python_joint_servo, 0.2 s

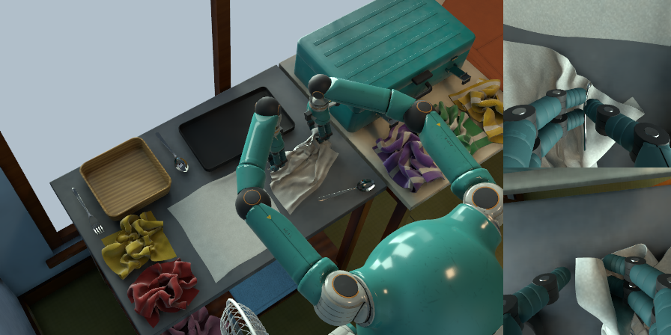R joints 110 39 -69 59 85 -95 -136, 640 -120 801, -4 -5 -100, -100 1 4, 30, tips 0 -24 145, 12 23 146, -12 23 146. L joints 113 36 -68 58 -86 101 52, 599 75 828, -20 -2 -98, 98 10 -20, 0, tips 0 5 145, 12 -8 146, -12 -8 147. Torso joints 351. Base. Camera -211 707 2466, 43 -29 -85, -53 -85 2
right.servo_j([1.926, 0.685, -1.202, 1.029, 1.475, -1.653, -2.371])
right.gripper.move(0.030)
right.move_thumb(0.000, -0.024, 0.145)
right.move_index(0.012, 0.023, 0.146)
right.move_middle(-0.012, 0.023, 0.146)
left.servo_j([1.970, 0.633, -1.184, 1.006, -1.498, 1.757, 0.916])
left.gripper.move(0.000)
left.move_thumb(0.000, 0.005, 0.145)
left.move_index(0.012, -0.008, 0.146)
left.move_middle(-0.012, -0.008, 0.147)
torso.move(0.351)
base.move(0.000, 0.000, 0.000)

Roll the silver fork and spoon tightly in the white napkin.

right.servo_j([1.923, 0.683, -1.202, 1.028, 1.473, -1.650, -2.371])
left.servo_j([1.970, 0.634, -1.182, 1.007, -1.498, 1.756, 0.916])
left.move_thumb(0.000, -0.023, 0.126)
left.move_index(0.012, 0.015, 0.133)
left.move_middle(-0.012, 0.018, 0.133)
